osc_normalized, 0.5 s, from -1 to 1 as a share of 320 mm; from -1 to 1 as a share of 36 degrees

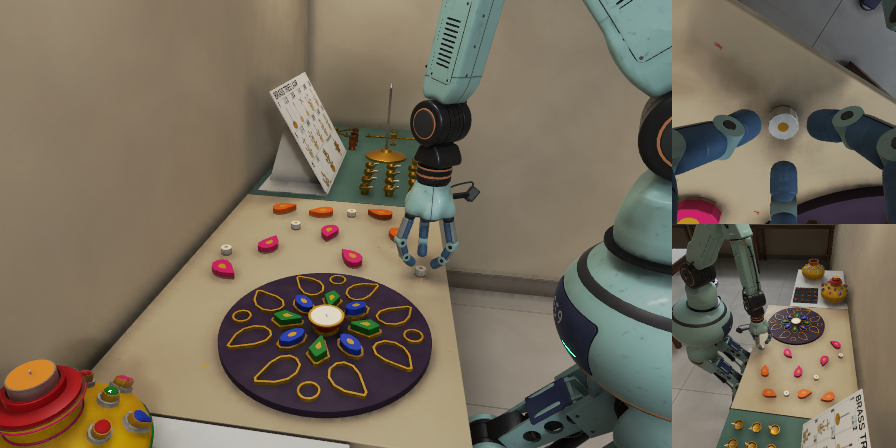R 265 -142 800, 0 0 -100, 2 100 0, 33, tips 0 -25 146, 21 12 147, -21 12 147. Base. Camera 350 611 1209, 10 -90 -43, -99 -12 3

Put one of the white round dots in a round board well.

[0.002, -0.003, -0.040, 0.000, 0.000, 0.000, 0.71, 0.000, 0.010, -0.004, -0.016, -0.010, -0.006, 0.015, -0.008, -0.006, 0.000, 0.000, 0.000]
